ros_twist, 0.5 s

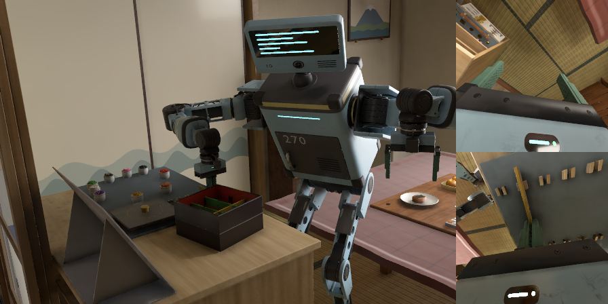R 397 -248 30, -1 -1 -100, 95 -33 -1, 3. L 355 446 188, 0 0 -100, -25 97 0, 110. Base. Camera 1615 773 613, -77 -59 -26, -59 80 -6

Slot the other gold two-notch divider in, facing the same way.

right_twist: {linear: {x: 0.011, y: 0.010, z: 0.138}, angular: {x: 0.00, y: 0.00, z: -0.12}}
right_gripper: {position: 0.000}
left_twist: {linear: {x: 0.000, y: 0.000, z: 0.000}, angular: {x: 0.00, y: 0.00, z: 0.00}}
left_gripper: {position: 0.110}
cmd_vel: {linear: {x: 0.000, y: 0.000}, angular: {z: 0.000}}
